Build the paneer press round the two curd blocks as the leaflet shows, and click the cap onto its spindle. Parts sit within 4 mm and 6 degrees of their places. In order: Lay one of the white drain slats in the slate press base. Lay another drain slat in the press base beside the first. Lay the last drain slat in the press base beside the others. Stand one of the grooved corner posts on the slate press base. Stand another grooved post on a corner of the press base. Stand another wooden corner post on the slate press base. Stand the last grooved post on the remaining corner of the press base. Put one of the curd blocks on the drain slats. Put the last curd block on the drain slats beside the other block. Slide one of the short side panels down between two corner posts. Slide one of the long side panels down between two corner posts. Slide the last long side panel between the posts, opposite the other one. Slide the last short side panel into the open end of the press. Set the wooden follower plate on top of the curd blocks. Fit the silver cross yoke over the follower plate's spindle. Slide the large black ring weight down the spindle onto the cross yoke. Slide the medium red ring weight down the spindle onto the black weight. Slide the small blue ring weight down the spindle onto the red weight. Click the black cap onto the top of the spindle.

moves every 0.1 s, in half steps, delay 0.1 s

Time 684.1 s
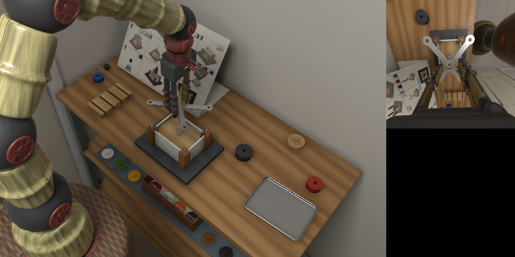C551 R494712445500600499435500424043e446581374

hold
hold
R501510496502498501500
R502524497
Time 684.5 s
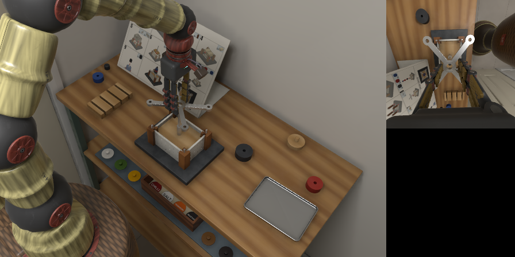C551 R494712445500600499435500424043e446581375

R501542498
R501550498
R498558496
R501556496501500498500
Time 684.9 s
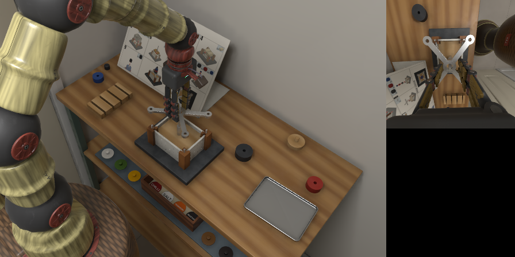C551 R494722445500600499436499423043e449584379

R499550494
R500540497
R500526497
R500514497
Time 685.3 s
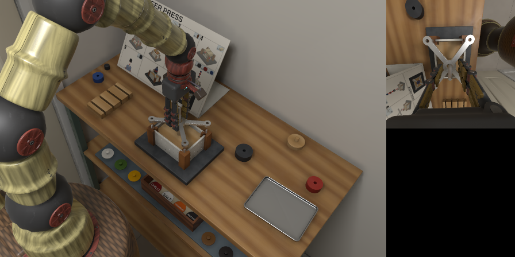C551 R494732445500600500436500423043e452588383

R500502497
R500498497
hold
hold
R501498496
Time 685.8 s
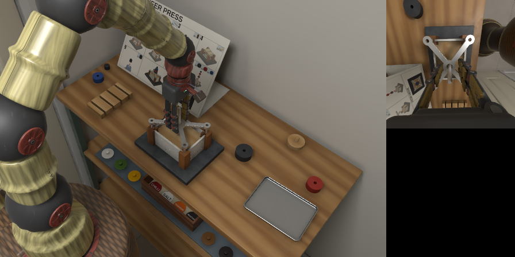C551 R494734445500600500436500423043e453589385

R501502496
R501506496
R500508497
R500508497
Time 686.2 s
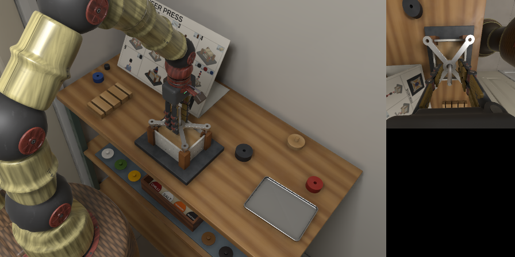C551 R494735445500600500436500423043e453589385

R500508497
R500508497
R500508497
R500508497
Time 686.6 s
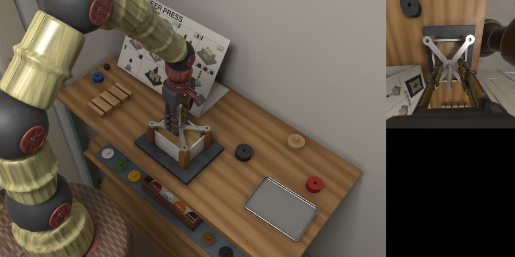C551 R494738445500600500436500423043e454590386

R500506497
R500506497
R500506497
R501506496
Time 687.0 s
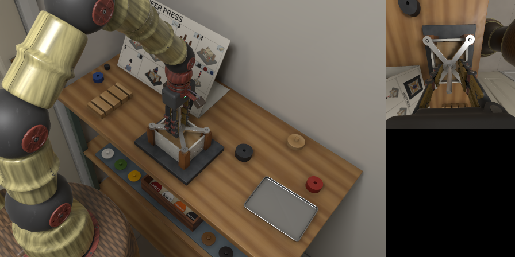C551 R494740445500600500436500423043e454591387

hold
hold
hold
R500498497500500500511
hold
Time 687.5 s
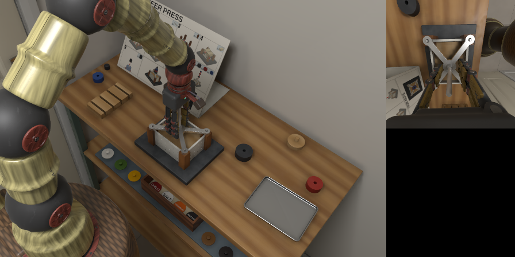C551 R494741445500600500436500423043e455592388

hold
hold
hold
hold
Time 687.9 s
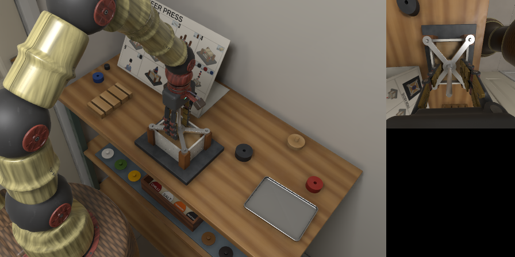C551 R494741445500600500436500423054e455592388

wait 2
R502482494
R507468490500500500524
R525462476
R545472459
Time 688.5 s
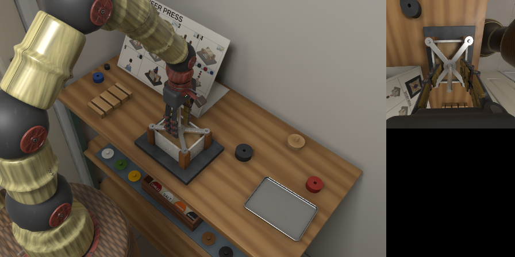C551 R495737444500600500436500423054e454590386

R569482449
R588492448
R601504457500502500500
R604514470
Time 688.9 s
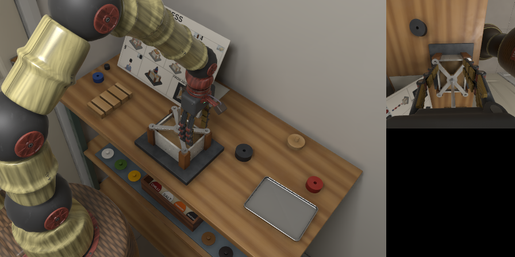C551 R510734434499600500436500423074e459589381

R605524485
R603532499
R599540511500502497500
R593544521
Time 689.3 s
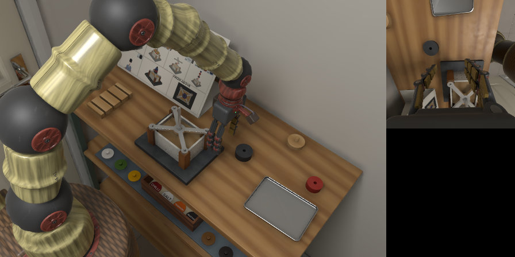C551 R531740432498600500435499424078e472596384

R580548529
R563548529
R541540522
R522526514
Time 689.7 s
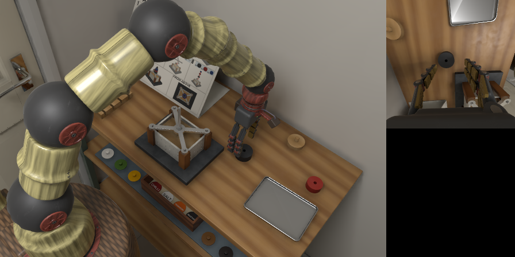C551 R547750437499600499435499424078e485607390

R507512508
hold
hold
hold
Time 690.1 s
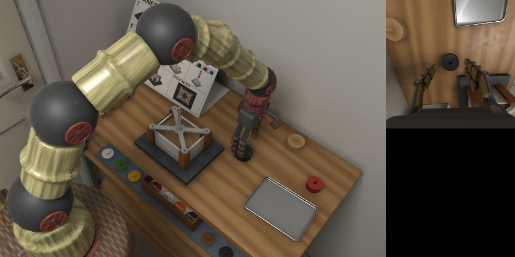C551 R549753439500600500435500424078e488611392

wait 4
R498498499
hold
hold
R498496499
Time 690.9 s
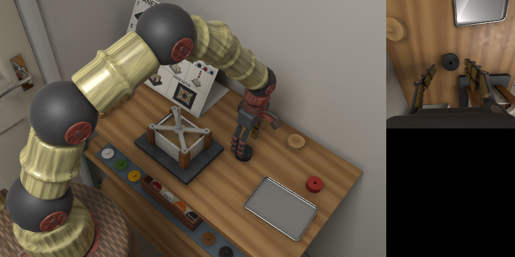C551 R549753439500600500435500424078e488611393

R498506499
R498526499
R500542497
R500546497
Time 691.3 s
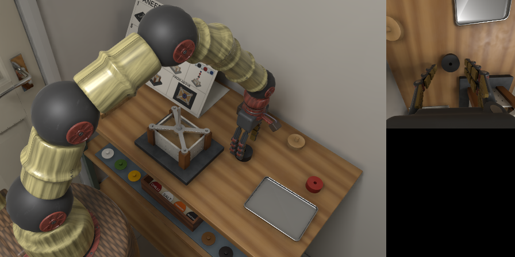C551 R549757439500600500435500424078e489613393

R500538497501500498471
R497524498
R497510498
R497502498500500500500
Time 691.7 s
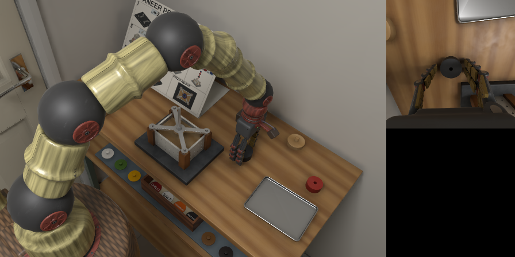C551 R549764439500600500435500424075e491617395

hold
hold
hold
hold
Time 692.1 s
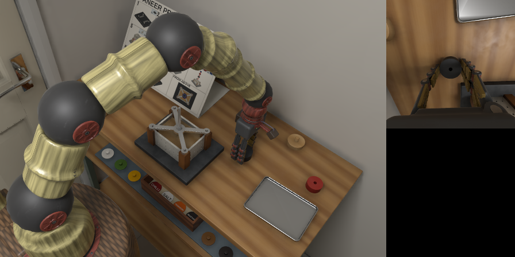C551 R549765439500600500435500424057e491618395

hold
R498476499500500500490
R497452500
R492416501
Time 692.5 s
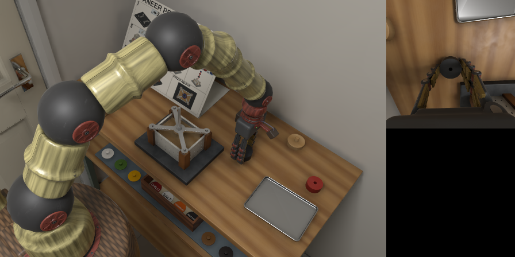C551 R549761439500600500435500424056e490615394

R480392500
R469382502
R455384504
R441392506
